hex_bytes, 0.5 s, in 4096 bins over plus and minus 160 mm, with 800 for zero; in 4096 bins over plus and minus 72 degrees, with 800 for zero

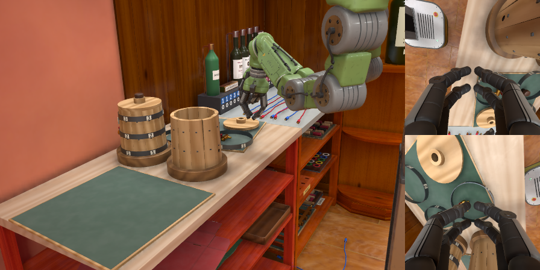R 178 454 1670, -23 97 10, 63 22 -74, 4, tips 18 -10 147, 18 10 146, -18 10 147, -18 -10 146. L 169 449 1452, -13 99 4, -93 -14 33, 5, tips 19 10 146, 18 -10 147, -18 -10 146, -18 10 146. Base. Camera 643, -2 34 94, 100 5 0

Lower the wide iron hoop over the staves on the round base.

800800800800800800F67800800800800800800800800800800800800800800800800800800F6F80080080080080080080080080080080080075A122986
